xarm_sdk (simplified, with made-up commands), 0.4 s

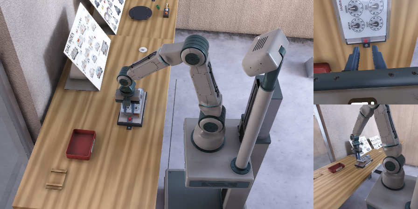R 441 -90 106, -1 0 -100, -100 8 1, 26. Base. Camera 309 1080 1489, 0 -66 -75, -100 -2 2
arm.set_servo_cartesian([441.2, -90.2, 106.2, 179.4, 0.0, -94.4])
arm.set_gripper_position(202)
base.move(0.0, 0.0, 0.0)

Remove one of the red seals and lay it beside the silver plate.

arm.set_servo_cartesian([440.2, -89.6, 96.3, 179.5, 0.0, -94.5])
base.move(-0.1, 0.0, 0.0)
